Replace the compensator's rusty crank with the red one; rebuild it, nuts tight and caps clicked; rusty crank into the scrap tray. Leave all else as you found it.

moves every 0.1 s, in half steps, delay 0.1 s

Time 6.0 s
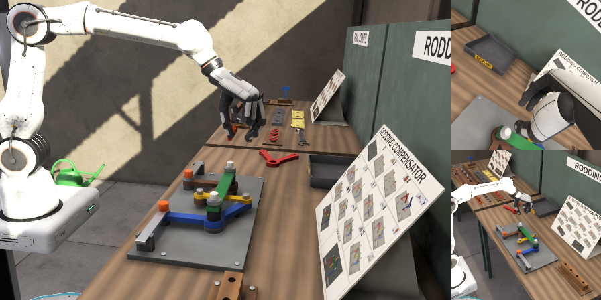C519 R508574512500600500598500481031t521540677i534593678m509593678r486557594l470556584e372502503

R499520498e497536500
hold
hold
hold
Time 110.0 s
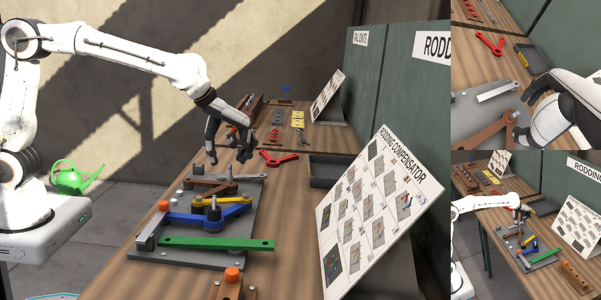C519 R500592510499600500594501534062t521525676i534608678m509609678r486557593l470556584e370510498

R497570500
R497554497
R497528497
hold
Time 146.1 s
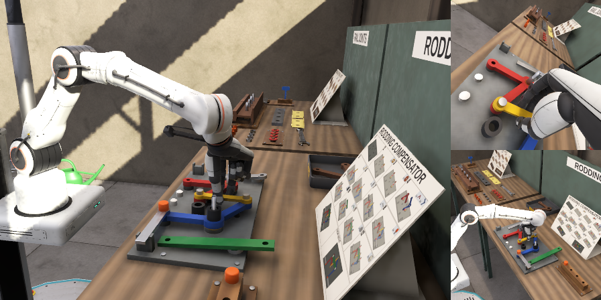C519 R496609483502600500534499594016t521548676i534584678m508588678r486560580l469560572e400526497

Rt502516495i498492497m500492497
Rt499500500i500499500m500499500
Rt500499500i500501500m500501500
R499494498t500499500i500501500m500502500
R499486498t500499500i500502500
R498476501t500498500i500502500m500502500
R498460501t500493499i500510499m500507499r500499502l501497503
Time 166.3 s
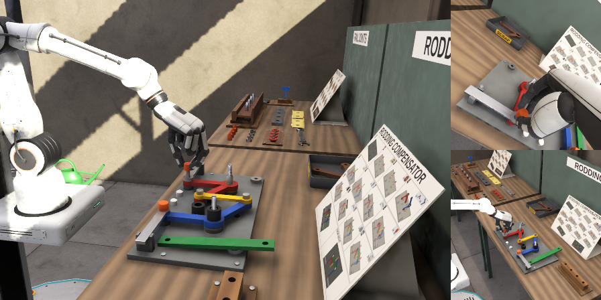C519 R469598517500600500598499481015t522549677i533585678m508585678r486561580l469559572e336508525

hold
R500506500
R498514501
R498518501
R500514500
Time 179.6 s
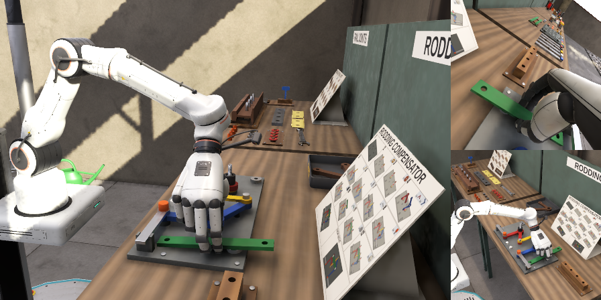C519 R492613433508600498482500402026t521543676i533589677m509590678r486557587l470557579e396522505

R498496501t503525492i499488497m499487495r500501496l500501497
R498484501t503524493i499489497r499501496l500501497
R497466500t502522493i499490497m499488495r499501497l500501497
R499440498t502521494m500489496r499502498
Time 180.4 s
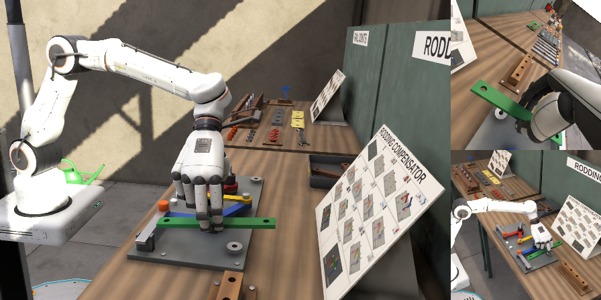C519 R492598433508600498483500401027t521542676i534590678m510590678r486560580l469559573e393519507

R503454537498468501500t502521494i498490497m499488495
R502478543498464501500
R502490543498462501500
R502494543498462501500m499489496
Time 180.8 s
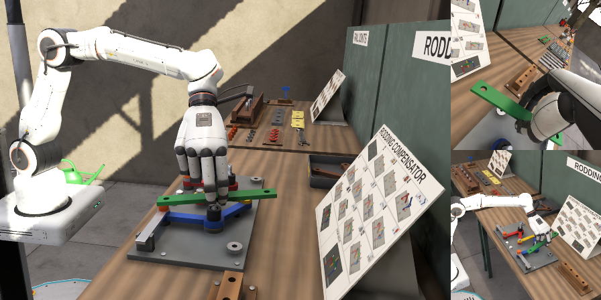C519 R493587440507600499504498400027t521542676i533589678m509590678r486561580l469559572e386515511

R502494540498464501500
R501494541498464501500
R502494543498464501500
R502494543500464500500
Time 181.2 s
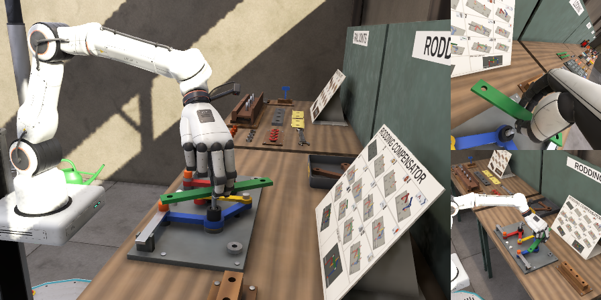C519 R493587449505600499532497405027t521542676i533589678m509590678r486561580l469559572e378512514

R502494543500464500500
R501494541500464500500
R501494541500462500500
R502494540501462502500
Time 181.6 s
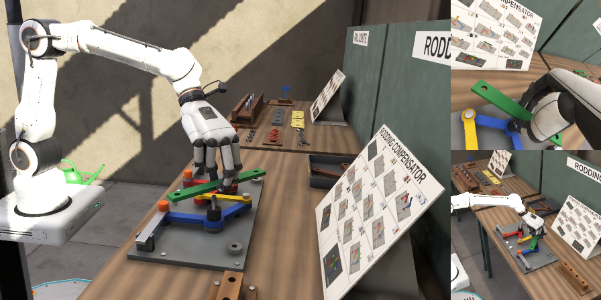C519 R494587459504600499557496418027t521542676i533589678m509589678r486561580l469559572e372510517

R502494540501464502500t501520494i499491497
R502494540501464502500
R501494541501464502500
R501494541500464500500
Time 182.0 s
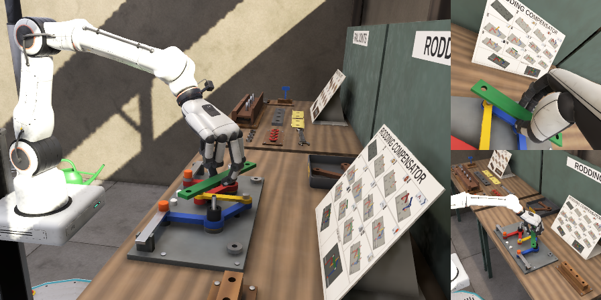C519 R495587469502600499581498441027t521542676i533589677m509589678r486561580l469559572e367509518

R501494541503464500500t501521494
R502494540503464500500
R502496540503464500500
R501506536503468500500
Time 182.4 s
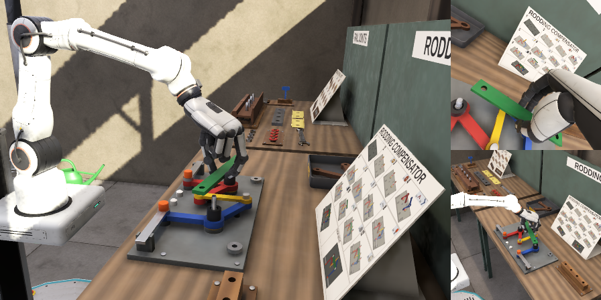C519 R496588478501600499594498465027t521542676i533589677m509590678r486561580l469559572e366508519

R501514528503474500500
R499514517503486500500
R500508506503496500500
hold
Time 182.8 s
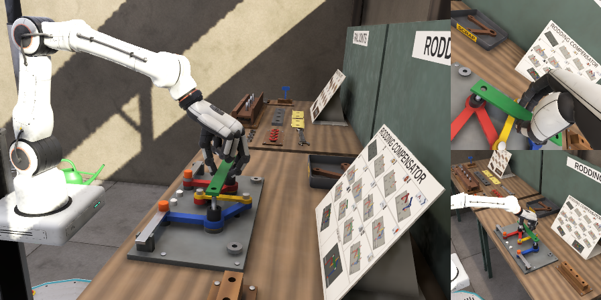C519 R496591483501600499598499481027t521542676i533589677m509590678r486561580l469559572e367509518

R497496500
hold
hold
R500498500
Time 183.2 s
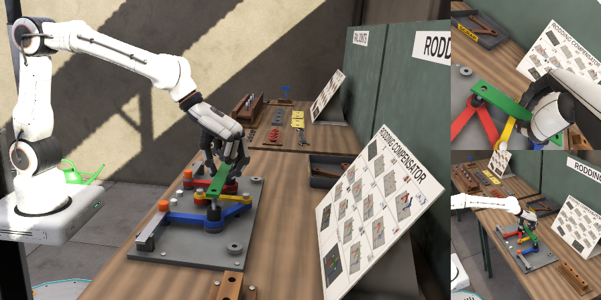C519 R496591483501600500598499481027t521542676i533589677m509590678r486561580l469559572e367509518

R500502500
R500504500
R497504500
R497504500
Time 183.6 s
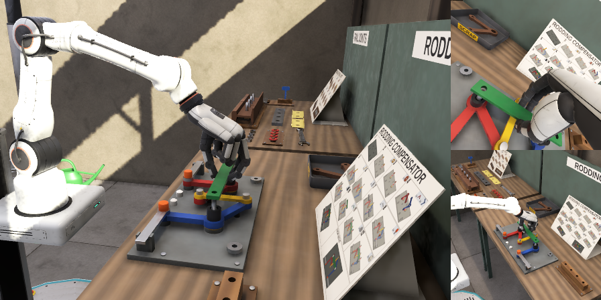C519 R497593483500600500598500481027t521542676i533589677m509590678r486561580l469559572e368509518

R497504500
hold
hold
R497494500
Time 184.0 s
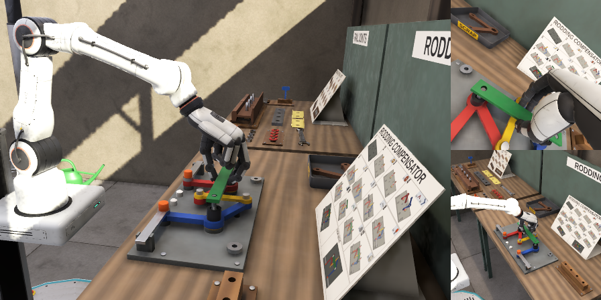C519 R497595483500600500598500481027t521542676i533589677m509590678r486561580l469559572e368509518

hold
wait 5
R497508500
R497522500
R497530500
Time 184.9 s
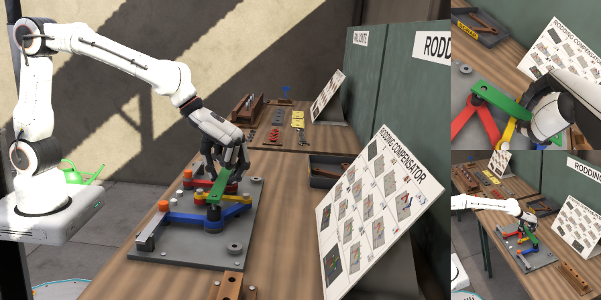C519 R497596483501600500598499481027t521542676i533589677m509590678r486561580l469559572e368509518

R497524500
R497512500
R497500500
hold
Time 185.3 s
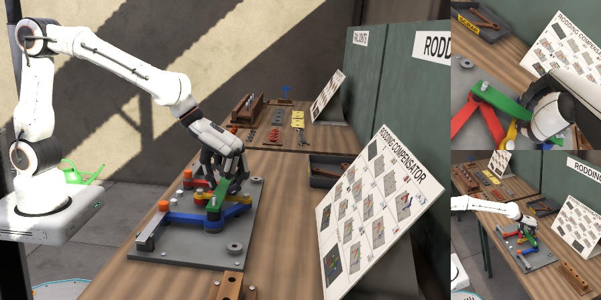C519 R497602483501600500598499481027t521542676i533589677m509589678r486561580l469559572e369509517

hold
R497500500t500511497i500496499m500494498
R497498500t499500500i500499500m500499500
Rt500499500i500501500m500501500
Rt500499500i500502500m500502500
Rt500499500i500502500m500502500
R498494501t500498500i500503500m500503500
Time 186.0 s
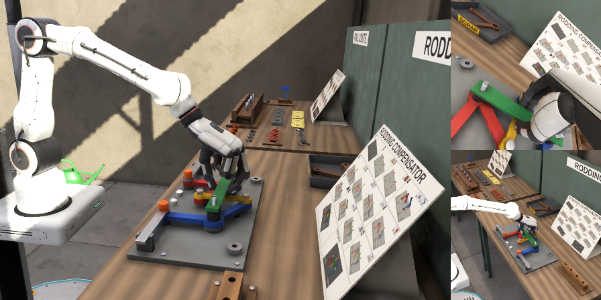C519 R496602483501600500598499481031t521539677i534592678m509592679r486561580l469559572e369509517

R498472501t500492500i500508500m500509500r500497504l501498504
R501448504t500494500i500507500m500508499r500496505
R514440525r500497509l501497508
R527446550r500499507
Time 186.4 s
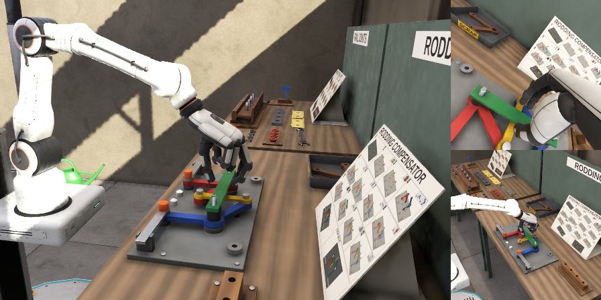C519 R497594484501600500598499481045t521533677i533599678m509600678r486558584l469557576e368509518

R539466574r500499505
R550486589r500500503l501500502
R553498594i500501500r500500503l501500503
R552500592r500500503
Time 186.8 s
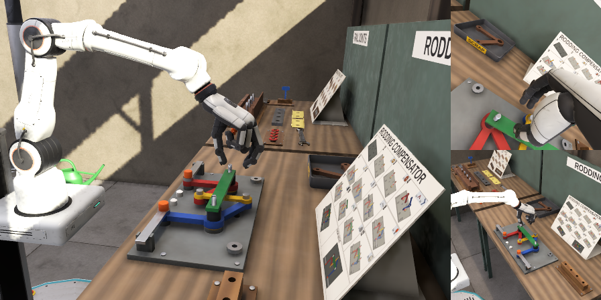C519 R506588501500600500598500480046t521533677i534599678m509600678r486557591l470556582e371509520

R549498592l500500502
R551502593
R547520586r500500501l500500501
R541544573
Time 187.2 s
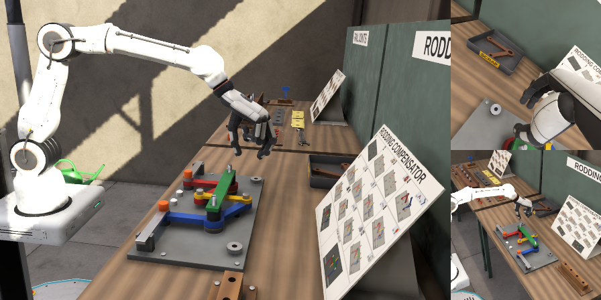C519 R518589521500600499598500480047t521533677i534600678m509600678r486557593l470555584e381512523

R526570549
R514582525
R502568506
R497546500
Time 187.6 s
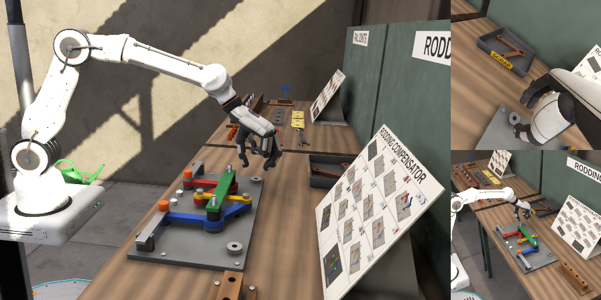C519 R524604531500600500598500480047t521533677i534600678m509600678r486557594l470555585e390516526

R495520497
R497506497
R497498497
hold
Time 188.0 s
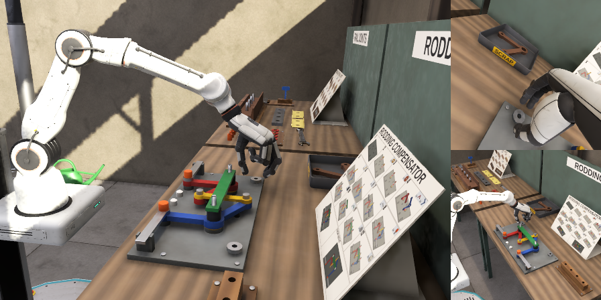C519 R523609531501600500598499481047t521533677i534600678m509600678r486557594l470555585e391516526

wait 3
R497498497
hold
R499498498
hold
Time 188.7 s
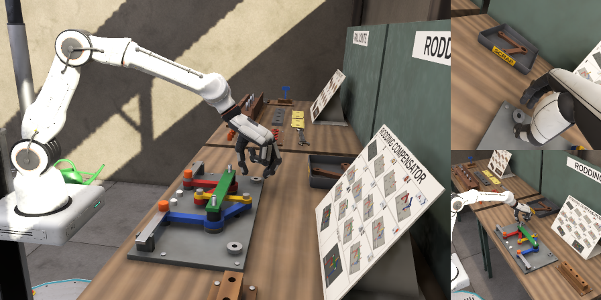C519 R523609531501600500598499481047t521533677i534600678m509600678r486557594l470555585e391516526

hold
R499514498t501506500i500496500m500496500
R499530498
R496528498i500496500m500496500
R496512498t500504500i500496500m500495500
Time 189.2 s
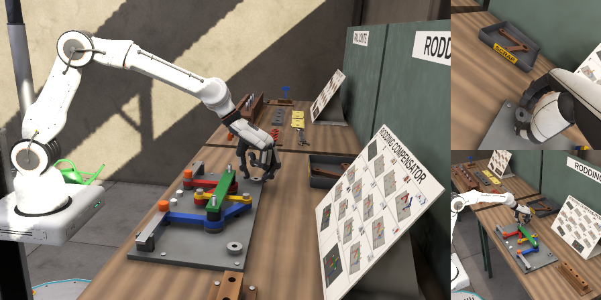C519 R524613531500600500598500481038t522538677i534597678m509597678r486557594l470555585e392517526

Rt500504500i500496500
R499500498t500504500i500496500m500495500
Rt500504500i500496500m500495500
Rt500499500i500496500m500499500
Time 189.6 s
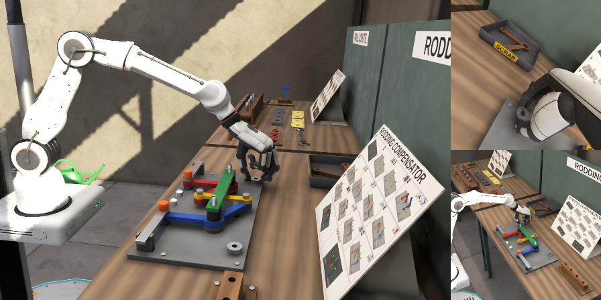C519 R523614530501600500598499481029t522541677i534592678m509591678r486557594l470555585e392517526

Rt500504499i500499500m500499500
Rt500511497i499497499m500496498r500501497l501501497
Rt501518495i499495498m500493497r500500496l501501496
R499496498t501513497i499495499m500494498r500500496
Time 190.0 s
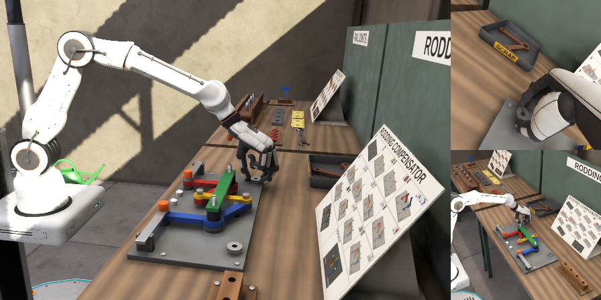C519 R523614530501600500598499481027t521543676i533591678m509591678r486557592l470556583e392517526

R499484498t501513497i499494499m500493498r500500496l501501496
R497468500r500500496
R497448500t501514496i499493498m499492497r500500496l501501497
R499434498t501515496r500501496l500500497
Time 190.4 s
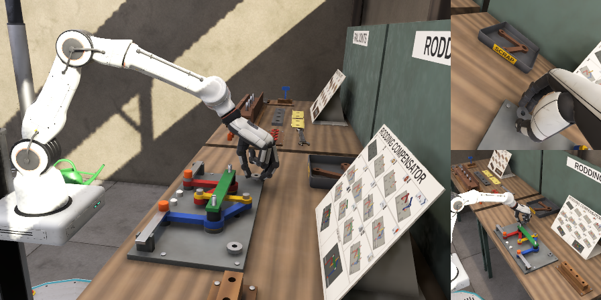C519 R523610530501600500598499480027t522543676i533591678m509591678r486557587l470557578e391516526

R495418494t502517495i499492497m499491496r500501496l500500497
R484412487t502518495r499501496l500501497
R465420472r499501496l500501497
R447436453
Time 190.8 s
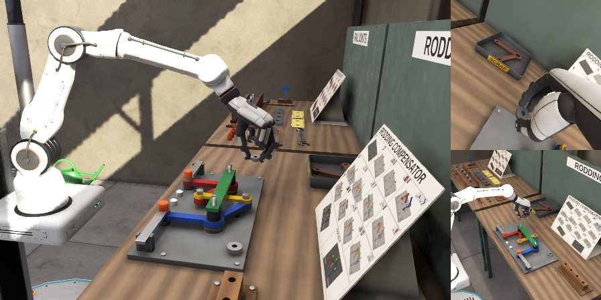C519 R520591527501600500598499481026t522544676i534591677m508590677r486558582l470558574e383513525

R431464438r500502498l500501498
R423488431
R431512440
R446520452t501517495r499502499
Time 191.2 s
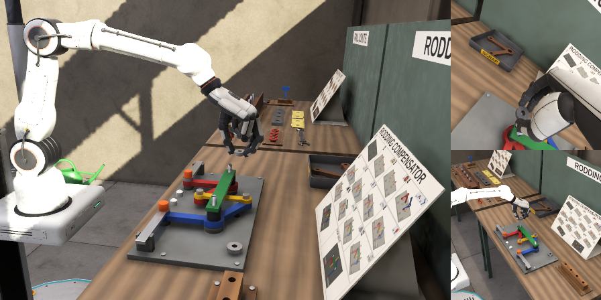C519 R507587515502600500598499481026t522544676i534591677m508590677r486560580l469559572e372509523

R468518472
R489510491
hold
R498502501
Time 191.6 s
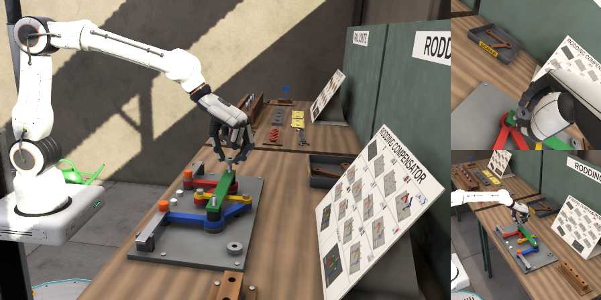C519 R501591510501600500598499481026t522544676i534591677m508590677r485561579l469559572e366508522

hold
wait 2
R499500498
R497504500
R497508500
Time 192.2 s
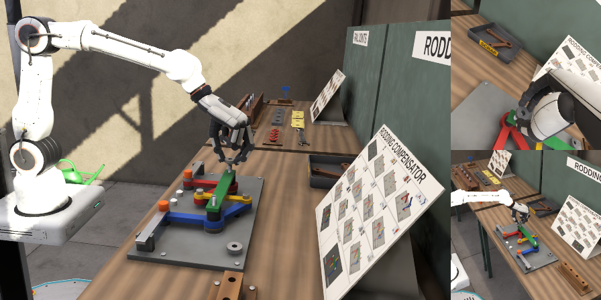C519 R501591510501600500598499481026t522544676i534591677m508590677r485561579l469559572e367508522

hold
R499500498
hold
hold
R497512500
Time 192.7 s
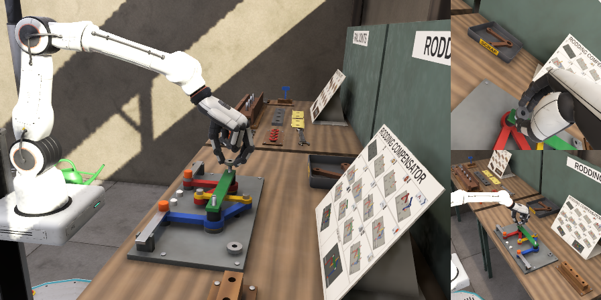C519 R501592510501600500598499481026t522544676i534591677m508590677r485561579l469559572e367508522

R497522500
R497518500
hold
hold
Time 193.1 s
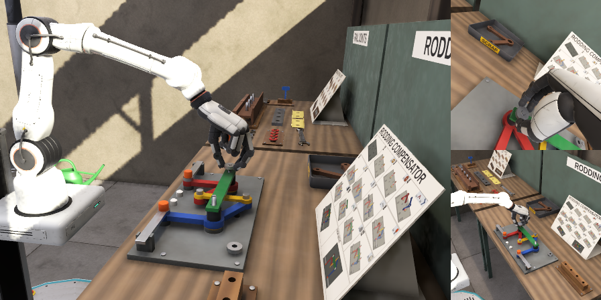C519 R501596511501600500598499481026t522544676i534591677m508590677r485561579l469559572e368509522

hold
Rt501509498i499495499m500496499
R499496498t500499500i500499500m500499500
Ri500501500m500501500
Rt500499500i500502500m500502500
R503498497t500499500i500502500m500502500
R510498497t500498500i500503500m500503500
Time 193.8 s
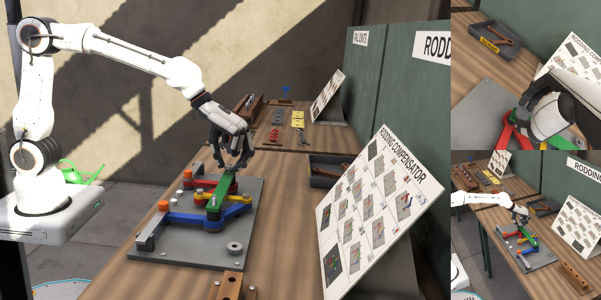C519 R502596510501600500598499481031t522541677i534593678m508593678r485561579l469559572e368509522

R515500496t500490500i500509500m500508500r500498505l501498504
R516500494t500487499i500511500m500511500l500498504
R515502496t500488499m501509500r500497509l501497508
R514502498r500499506l500499505
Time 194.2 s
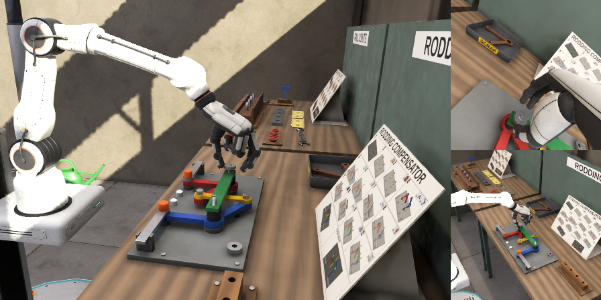C519 R505596510500600500598500481054t522528676i534603678m508602678r486559584l469557576e371509522

R521500516500496500500r500500505l501500504
R530498529500494500500m500501500r500500503l501500502
R542498519499494498500t500504500r500500503l501500502
R548498498500494497500t501509500r500500503l500500502
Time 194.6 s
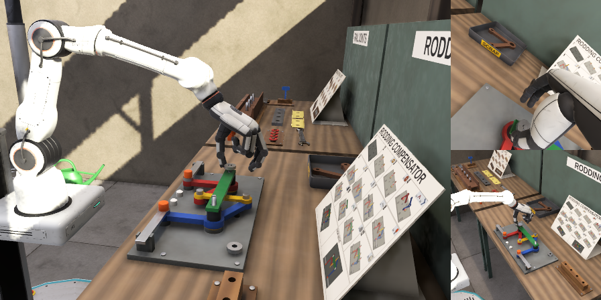C519 R510596513500600500599500483067t521517676i534605678m509605678r486558591l469556581e376510522

R540498473500494497500t498513499r500499502l500500502
R522498452500492497500t494514499r500499502
R494498447499492498500t489511499l501499501
R468500453499492498500t487503500l501499501
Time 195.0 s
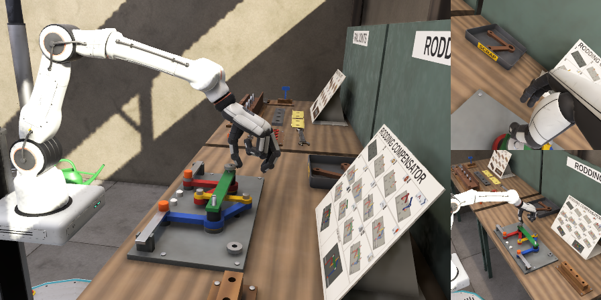C519 R518596508500600500599500487052t527532676i534605678m509605678r486557593l469556584e383513520

R452500480502492499500t492498500
R449498504502492499500t499496501
R459498529500494500500t502495501
R478500545498494501500t504495501
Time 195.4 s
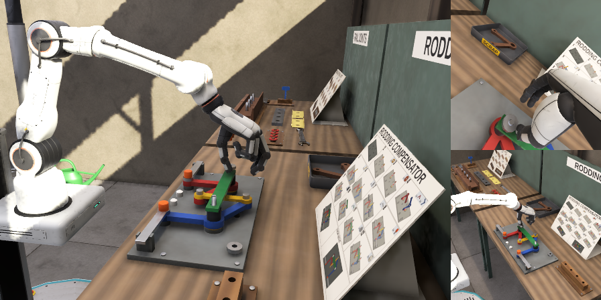C519 R508596505501600500600499493052t516532676i534605678m509605678r486557594l470555585e376511519

R504500551500494503500t506497501
R527500548501494502500t509501501
R545498525502494499500t509507500
R551498498502494499500t506512499
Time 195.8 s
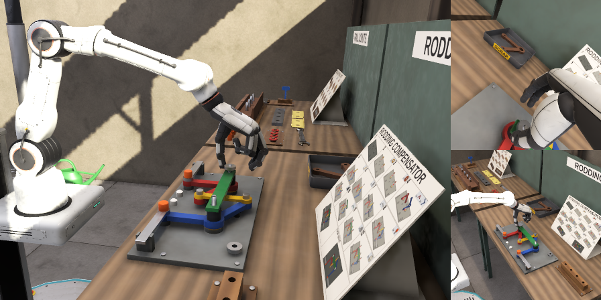C519 R511597515500600500600500498066t524518678i534605678m509605678r486557594l470555585e378511521

R542498472500494500500t500514499
R524498454499494498500t496511499
R494498450500494497500t492505499
R471500456502492499500t492499500
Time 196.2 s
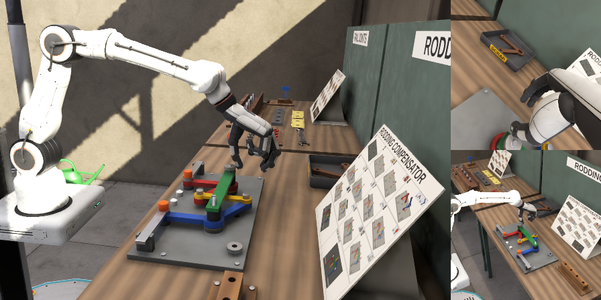C519 R517596510500600500600500502049t527535676i534605678m509605678r486557594l470555585e384513519

R455500481500492500500t494495500
R449500504500494500500t496492501
R459498529500494500500t499492501
R476500546500494500500t503492501
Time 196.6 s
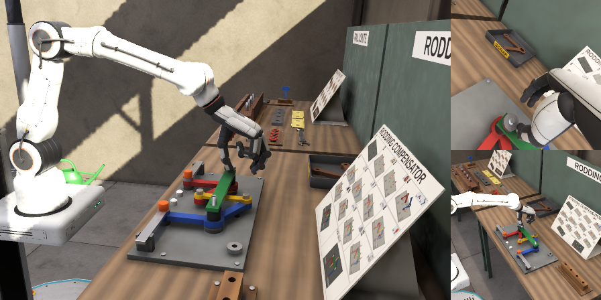C519 R508597507501600500600499507051t516533675i534605678m509605678r486557594l470555585e378511518

R504500554501494502500t506495501
R527500548501496502500t509501501
R545500525500496500500t509507500
R551498501500494500500t505513500
